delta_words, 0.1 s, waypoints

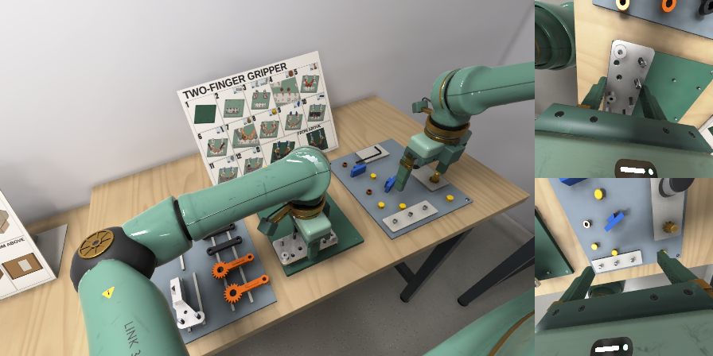R 309 456 410, -1 100 0, 93 0 37, 110. L 31 499 287, 0 100 0, -37 0 93, 57. Base. Camera 556, -7 72 69, 99 10 0

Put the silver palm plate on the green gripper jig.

R up 1 near 1 tipaway 0 L right 27 down 16 away 18 ccw 1 close 10 B500501500
